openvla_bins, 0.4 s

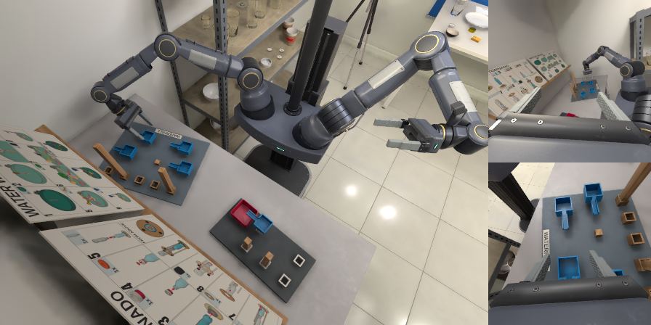R -435 -143 1132, 52 58 62, -31 81 -50, 76. L 389 -84 706, -99 -9 9, 13 -58 81, 110. Base. Camera 1021, 4 -51 -86

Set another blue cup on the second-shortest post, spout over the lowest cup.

114 128 145 128 126 127 177 128 128 128 128 128 128 255 128 128 128
